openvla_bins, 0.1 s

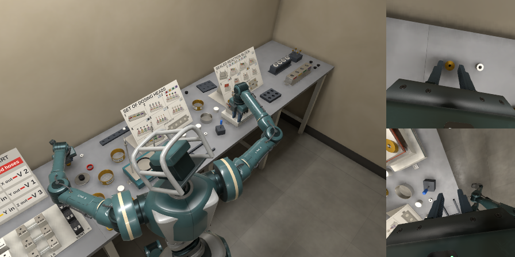R 250 -60 1578, 0 70 71, 57 59 -58, 33. L -713 185 1559, -25 41 88, 79 -44 43, 37. Base. Camera 2094, 0 -71 -71

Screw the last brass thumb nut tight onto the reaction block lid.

128 128 128 128 128 128 77 128 132 132 128 129 129 85 128 128 128
